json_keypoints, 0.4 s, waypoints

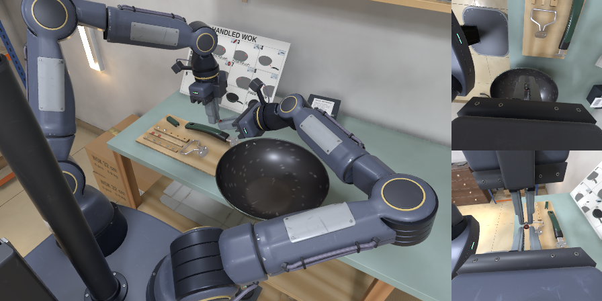R 448 -8 210, 0 87 -49, 100 0 0, 10. L 447 28 217, -1 -15 -99, 100 0 -1, 8. Base. Camera -153 -374 746, 63 38 -67, 52 -85 0
{"right": {"points": [447.9, -112.7, 268.9, 432.3, -8.4, 209.8, 462.7, -8.3, 209.6]}, "left": {"points": [447.9, 45.0, 335.7, 461.3, 27.6, 216.9, 433.1, 27.5, 217.1]}, "base": [0.0, 0.0, 0.000]}

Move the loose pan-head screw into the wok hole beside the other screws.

{"right": {"points": [447.9, -109.7, 267.8, 433.4, -5.2, 208.7, 461.5, -5.2, 208.6]}, "left": {"points": [448.1, 44.9, 335.9, 461.1, 27.4, 217.1, 433.6, 27.3, 217.3]}, "base": [0.0, 0.1, 0.000]}
